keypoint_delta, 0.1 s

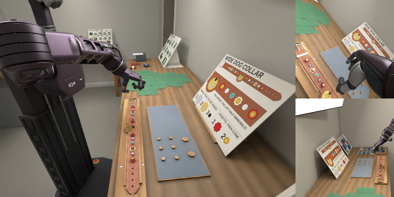R -69 290 599, 0 100 0, 93 0 36, 28, tips 12 11 91, 13 68 92, 6 37 62, -8 34 55, -18 33 50. Camera 1339, -2 48 88, 100 4 0

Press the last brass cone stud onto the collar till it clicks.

R511469460495500498502501504t501499500i500500500m500500500r500500499l500500500
